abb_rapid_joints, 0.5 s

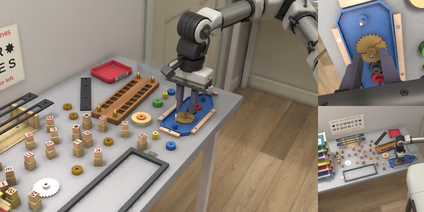R joints 41 106 -81 126 -72 87 -15, 585 157 43, 0 0 -100, 98 19 0, 27. Torso joints 486. Camera 60 888 602, 55 -65 -53, -74 -67 5
MoveAbsJ [40.9,106.2,-81.3,125.6,-72.0,87.4,-15.5], vmax, fine, tool0;
g_MoveTo 27.4;
Set_torso [485.9];

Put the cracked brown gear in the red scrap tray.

MoveAbsJ [40.7,104.9,-84.0,126.4,-74.5,85.8,-15.0], vmax, fine, tool0;
